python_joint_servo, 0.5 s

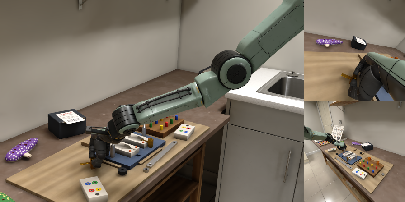R joints -58 38 31 -47 -58 108, 549 512 833, 17 20 -97, 91 -40 8, 6, tips 22 37 129, 24 71 131, 8 52 89, -13 49 80. Torso joints 775. Base. Camera -459 1140 1477, 71 -62 -33, -64 -76 5
arm.servo_j([-1.014, 0.668, 0.543, -0.829, -1.015, 1.885])
arm.gripper.move(0.006)
arm.move_thumb(0.022, 0.037, 0.129)
arm.move_index(0.024, 0.071, 0.131)
arm.move_middle(0.008, 0.052, 0.089)
arm.move_ring(-0.013, 0.049, 0.080)
torso.move(0.775)
base.move(0.000, 0.000, 0.000)

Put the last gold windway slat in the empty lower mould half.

arm.servo_j([-1.013, 0.669, 0.542, -0.829, -1.014, 1.885])
arm.gripper.move(0.000)
arm.move_thumb(0.023, 0.043, 0.126)
arm.move_index(0.025, 0.064, 0.127)
arm.move_middle(0.008, 0.052, 0.085)
arm.move_ring(-0.013, 0.049, 0.076)
